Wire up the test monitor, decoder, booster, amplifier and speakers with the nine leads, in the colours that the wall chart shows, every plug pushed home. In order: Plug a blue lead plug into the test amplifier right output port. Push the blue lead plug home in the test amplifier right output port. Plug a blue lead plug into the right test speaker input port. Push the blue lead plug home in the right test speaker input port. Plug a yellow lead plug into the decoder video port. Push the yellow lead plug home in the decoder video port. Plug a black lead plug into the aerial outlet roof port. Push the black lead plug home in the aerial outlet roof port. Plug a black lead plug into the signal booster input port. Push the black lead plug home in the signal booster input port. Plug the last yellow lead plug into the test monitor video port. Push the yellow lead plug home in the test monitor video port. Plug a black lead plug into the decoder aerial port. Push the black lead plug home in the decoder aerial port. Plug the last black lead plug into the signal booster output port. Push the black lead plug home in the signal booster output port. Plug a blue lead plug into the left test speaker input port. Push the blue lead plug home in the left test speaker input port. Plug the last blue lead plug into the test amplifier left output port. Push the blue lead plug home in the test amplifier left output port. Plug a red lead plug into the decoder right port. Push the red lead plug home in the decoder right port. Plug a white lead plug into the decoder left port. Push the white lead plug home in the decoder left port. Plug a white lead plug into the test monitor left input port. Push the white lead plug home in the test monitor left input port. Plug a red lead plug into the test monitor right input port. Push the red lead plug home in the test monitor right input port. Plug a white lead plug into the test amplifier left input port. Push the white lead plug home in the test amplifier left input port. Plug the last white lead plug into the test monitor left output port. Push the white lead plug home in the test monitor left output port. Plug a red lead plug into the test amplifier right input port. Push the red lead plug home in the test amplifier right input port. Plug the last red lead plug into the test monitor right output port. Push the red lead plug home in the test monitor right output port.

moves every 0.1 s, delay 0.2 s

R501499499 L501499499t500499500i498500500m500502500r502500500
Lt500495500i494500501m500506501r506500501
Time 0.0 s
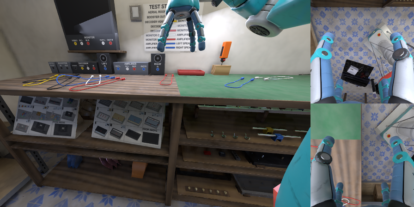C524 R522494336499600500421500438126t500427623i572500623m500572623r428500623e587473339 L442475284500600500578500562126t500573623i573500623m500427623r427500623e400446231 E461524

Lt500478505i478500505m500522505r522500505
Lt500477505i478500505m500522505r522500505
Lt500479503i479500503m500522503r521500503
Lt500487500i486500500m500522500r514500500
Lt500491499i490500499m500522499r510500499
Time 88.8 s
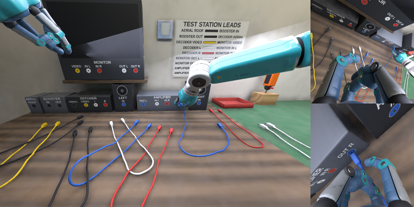C520 R540548372497576564504565424000t500516598i515500623m500484574r484500623e595487292 L443491325522575562526434571000t500484598i515500623m500516573r485500623e369462258 E500520

Ri483500490r517500490
Ri483500488r517500488
hold
Ri484500488
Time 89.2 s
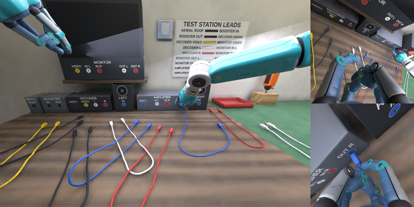C520 R540548372497576564504565424000t500516597i507500619m500485574r492500620e595487292 L443491325522575562526434571000t500484597i515500623m500516574r485500623e369462258 E500520

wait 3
R500499501
R500499504
R500499506
R501498509
R501497511
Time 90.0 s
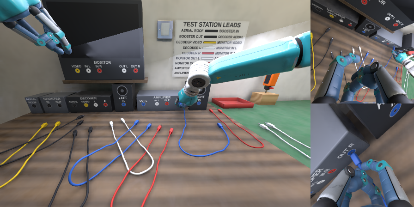C519 R540548373497577564504564423000t500516598i507500619m500485574r493500619e594487293 L443491325522575562526434571000t500484598i515500623m500516573r485500623e369462258 E500520

R502496512
R501497513
R502497513
R502496513
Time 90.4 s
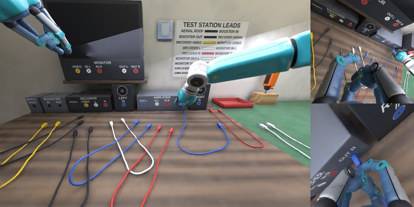C519 R539548375497577564504564423000t500516597i507500618m500485574r493500618e592488293 L443490325522575562526434571000t500484597i515500623m500516574r485500623e369463258 E500520

R502496512
R501497506
R501498500
R501499499
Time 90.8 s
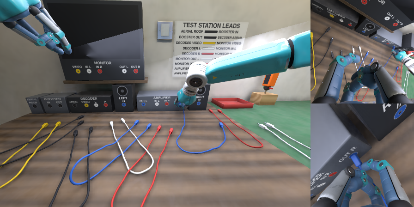C519 R539548375497577564504564423000t500516598i507500618m500485574r493500618e592488294 L443490325522575562526434570000t500484597i515500623m500516573r485500623e369463259 E500520

hold
hold
hold
Ri499500498r501500498
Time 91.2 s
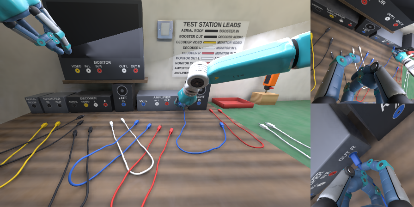C519 R539548374497576564504564424000t500516597i507500618m500485574r493500619e593488293 L443491325522575562526434571000t500484597i515500623m500516574r485500623e369462258 E500520

Ri509500500r491500500
hold
Ri509500499r491500499
Ri506500503r494500502
Ri501500504r499500504
